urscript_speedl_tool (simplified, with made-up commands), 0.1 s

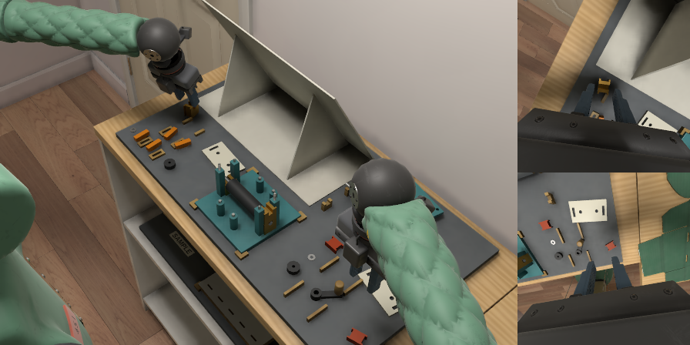R 163 862 579, 0 100 0, 61 0 -79, 30. L -175 961 1143, 17 95 25, 82 1 -58, 34. Camera 1033, -1 73 68, 100 1 0

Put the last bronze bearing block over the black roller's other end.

right: speedl(in_tool([0.000, 0.000, 0.000, 0.00, 0.00, 0.00]), a=5)
right: rq_move(186)
left: speedl(in_tool([0.005, -0.001, 0.054, 0.08, 0.00, -0.25]), a=5)
left: rq_move(176)
